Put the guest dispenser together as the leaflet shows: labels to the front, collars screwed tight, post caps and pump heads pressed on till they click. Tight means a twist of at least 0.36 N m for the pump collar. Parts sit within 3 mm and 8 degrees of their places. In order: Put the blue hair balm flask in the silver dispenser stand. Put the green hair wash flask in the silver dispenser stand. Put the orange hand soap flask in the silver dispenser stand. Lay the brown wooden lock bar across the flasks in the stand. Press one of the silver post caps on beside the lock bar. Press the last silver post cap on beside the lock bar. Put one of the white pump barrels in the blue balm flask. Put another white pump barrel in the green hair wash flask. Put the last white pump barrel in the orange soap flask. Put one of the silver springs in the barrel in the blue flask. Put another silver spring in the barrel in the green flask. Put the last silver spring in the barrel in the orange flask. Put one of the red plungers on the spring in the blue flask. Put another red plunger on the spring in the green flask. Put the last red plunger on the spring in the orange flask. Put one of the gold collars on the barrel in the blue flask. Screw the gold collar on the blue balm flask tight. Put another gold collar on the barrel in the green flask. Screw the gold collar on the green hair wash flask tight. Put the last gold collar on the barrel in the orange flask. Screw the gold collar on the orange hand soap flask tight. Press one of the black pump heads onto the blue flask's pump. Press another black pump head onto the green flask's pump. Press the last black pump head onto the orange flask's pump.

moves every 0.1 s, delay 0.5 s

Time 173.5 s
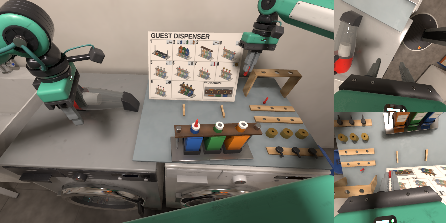C549 R576588378494598480401492489007e634539313 L442581318500600500522500403054e358539279

R469499454500492499500
R470499454500492499500
R470499453500493498500
R470498454500493498500
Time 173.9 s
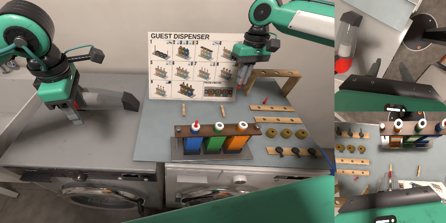C549 R564588359499598481402495479007e636539310 L442581318500600500522500403054e358539279

R474501461500494499500
R481506471499495500500
R489508482499497500500e491497508
R495506492
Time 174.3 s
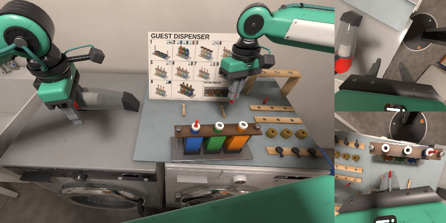C549 R552588340504598482405498468007e634536312 L442581318500600500522500403054e358539279

hold
R500501499
hold
hold
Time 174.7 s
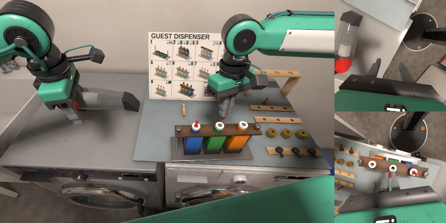C549 R542589324508598483408501460007e629534317 L442581318500600500522500403054e358539280

hold
hold
hold
R501500499
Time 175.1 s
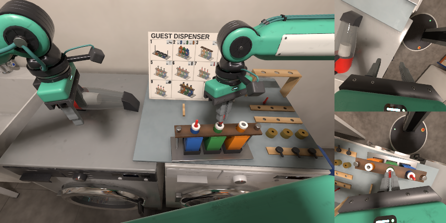C549 R540591322508598482409500459007e628533318 L442581318500600500522500403054e358539279

hold
hold
R500499499
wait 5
R500501499
R500503499
R500505499
R500505499
R500505499
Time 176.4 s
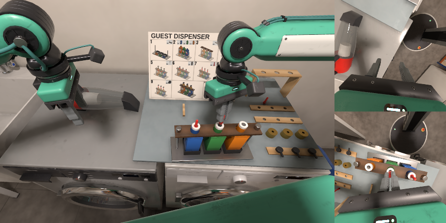C549 R541591322508598482409500459007e628533317 L442581318500600500522500403054e358539279

R500504499
hold
hold
hold
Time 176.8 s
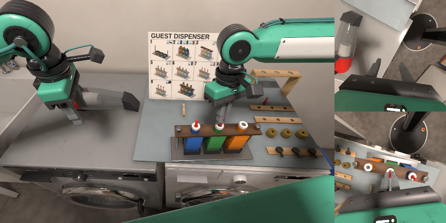C549 R541593322508598482409500459007e628534318 L442581318500600500522500403054e358539279

R500502499
R500505499
R500505499
R500503499
hold
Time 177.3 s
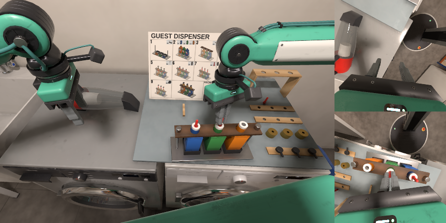C549 R541595322508598482409500459007e628535318 L442581318500600500522500403054e358539279

hold
R500501499500500500517
hold
hold
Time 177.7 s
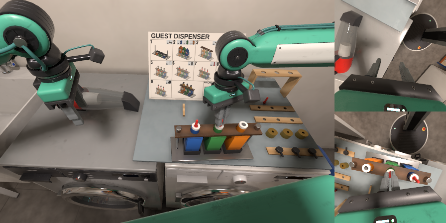C549 R541596322508598482409500459007e628536318 L442581318500600500522500403054e358539279

hold
R500497498
R500494499
R504486503501500500500
R513474510502500501500
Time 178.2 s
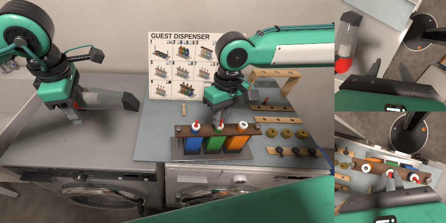C549 R541597322508598482409500459024e628536318 L442581318500600500522500403054e358539280

R525474518504500502500
R537486526506500502500e527507472
R543497531506500503500e528513469
R545501534507500503500e527515468
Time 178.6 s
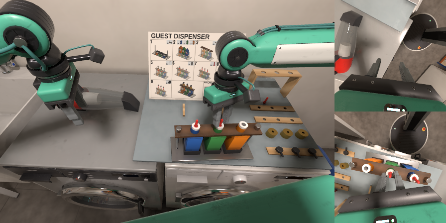C549 R541596322508598482409500459024e628536318 L442581318500600500522500403054e358539279

R545503534507500502500
R545504533507500502500
R544508533507500502500
R544512533508500502500
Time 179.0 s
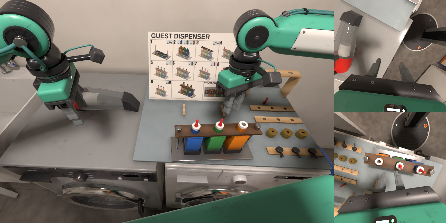C549 R550588330506599488409500459024e636536310 L442581318500600500522500403054e358539280

R543516532507500502500
R542520531507500502500
R540524530507500502500
R539526529507500502500
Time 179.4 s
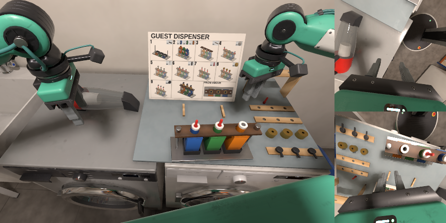C549 R569589344501600496409499459024e647543296 L442581318500600500522500403054e358539279

R538528528507500502500
R538529528507500502500
R537529528506500502500
R537529528506500502500
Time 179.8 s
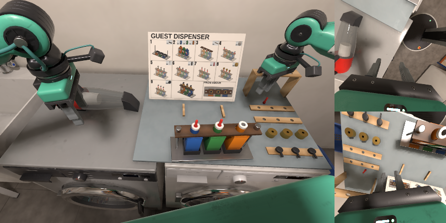C549 R587595359497600506409500459024e652550287 L442581318500600500522500403054e358539280

R531528524506500502500
R522526516505500501500e498499504 Le501501501
R512519508
R504509503
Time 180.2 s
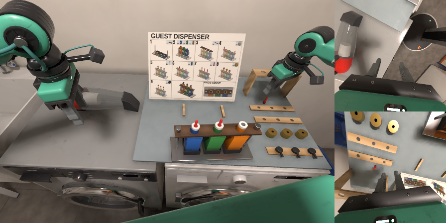C549 R603607371493599515409500459024e654553282 L442581318500600500522500403054e358539280

R500504500
hold
hold
hold
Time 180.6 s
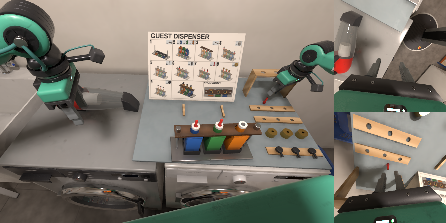C549 R616619381490597521409499459024e654554282 L442581318499600500522500403054e358539279

hold
hold
hold
hold
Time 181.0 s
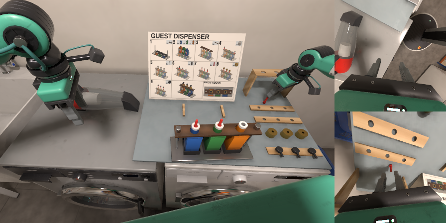C549 R618622382490597522409500459024e654554283 L442581318500600500522500403054e358539279

R498498499
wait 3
R497504501
R495511503
R496519503500499500500
R497521501
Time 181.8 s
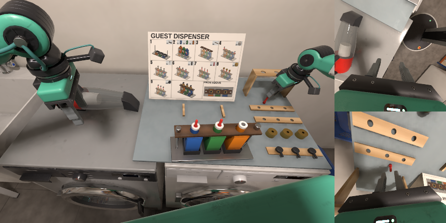C549 R617622382490597522409500459024e654554283 L442581318500600500522500403054e358539279

R499516499
R500507499
hold
R499499499
hold
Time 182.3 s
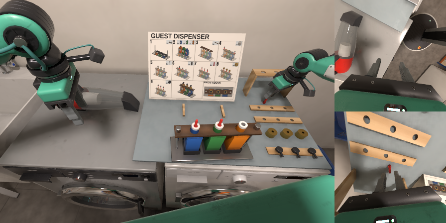C549 R616626384490597522409500459024e653554285 L442581318500600500522500403054e358539280

hold
R499498499500500500476
hold
hold
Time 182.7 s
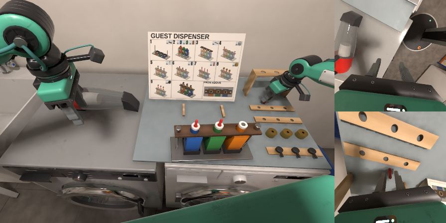C549 R616631384490597522409500458024e652555286 L442581318500600500522500403054e358539280

hold
hold
R499495499
R498490497
R490477489500495500500
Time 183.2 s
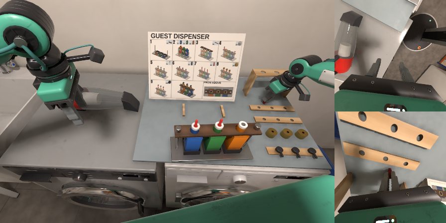C549 R616631384490597522409500458007e652555286 L442581318500600500522500403054e358539279

R481465480500490500500
R474459474500488500500
R472459470500486500500
R471460470500485501500
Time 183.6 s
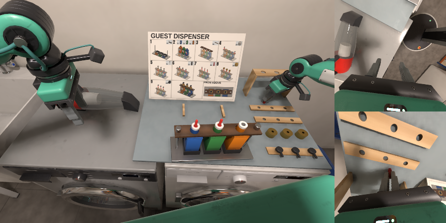C549 R616630384490597522409500458007e652555286 L442581318500600500522500403054e358539279

R471460470499485501500
R470460470499485500500
R469461468499485500500
R467465466499484501500
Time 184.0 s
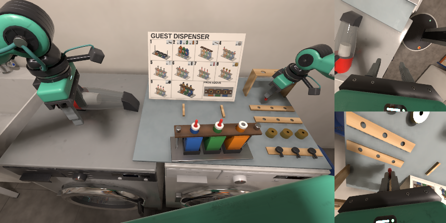C549 R608616376487597521416501446007e654555281 L442581318500600500522500403054e358539280

R465470464500482501500
R463476461500481500500
R461482459499481500500
R460489458499480501500
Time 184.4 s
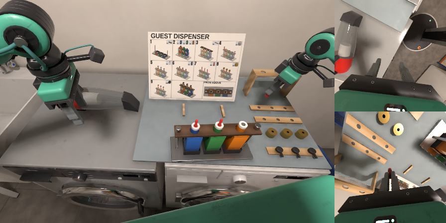C549 R597600363483597518429501429007e656555275 L442581318500600500522500403054e358539280

R460494457499479501500
R460497457499479501500
R462499459499480500500e496492512
R469503467499484500500e497491512
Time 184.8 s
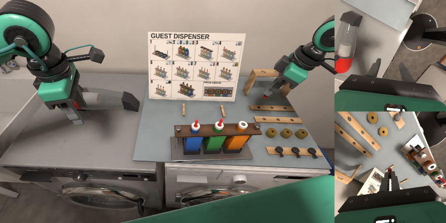C549 R583589348480597513449501414007e657554274 L442581318500600500522500403054e358539280

R479506477500489501500
R489507487500494501500
R496504494
R499501498
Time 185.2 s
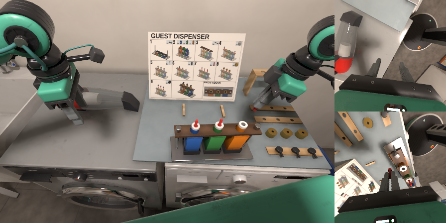C549 R567587331477597506477501403007e656553277 L442581318499600500522500403054e358539280

hold
hold
hold
hold
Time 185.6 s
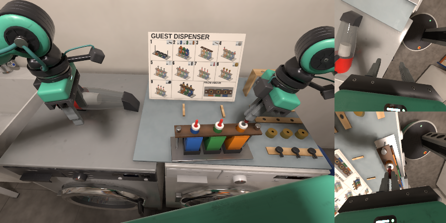C549 R559590323476597503490501400007e655551280 L442581318500600500522500403054e358539280

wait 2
R499501500
R499504500
R499506500
R500506499
R500505498
R500503498
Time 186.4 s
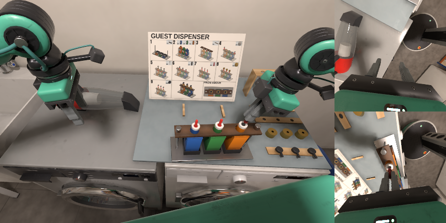C549 R559590323476597503490501400007e655551280 L442581318500600500522500403054e358539280

R499501499
R499500499
hold
hold
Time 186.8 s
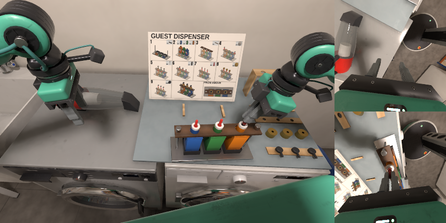C549 R559593323476597503490501400007e655551280 L442581318500600500522500403054e358539280

R500502499
R500504499
R500505499
R500503499
hold
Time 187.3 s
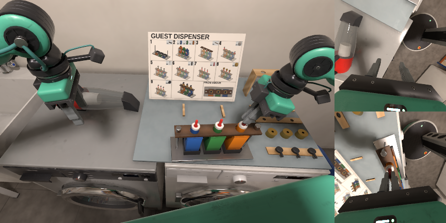C549 R559594323476597503490501400007e655552280 L442581318500600500522500403054e358539280

R499500498
hold
hold
R500499499500500500540
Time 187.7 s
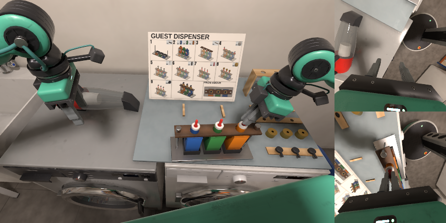C549 R559595323476597503490501400007e655552279 L442581318500600500522500403054e358539280

R500499499500500500540
R499499499500500500529
R499499499
hold
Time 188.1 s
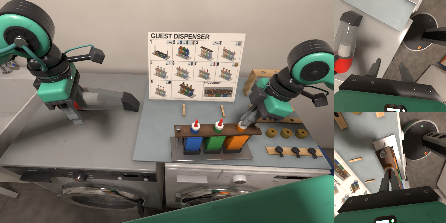C549 R559596323476597503490501400007e655552279 L442581318500600500522500403054e358539280

R500496499
R501491499
R508481501500498499500
R518476504499495497500
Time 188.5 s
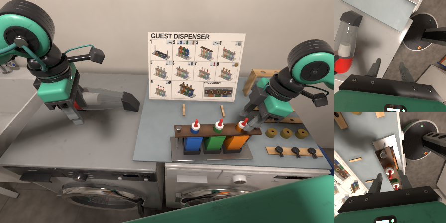C549 R559596323476597503490501400050e655552279 L442581318500600500522500403054e358539280

R533484509500489495500
R545497513500485493500
R552503515500483492500
R554504515501482491500
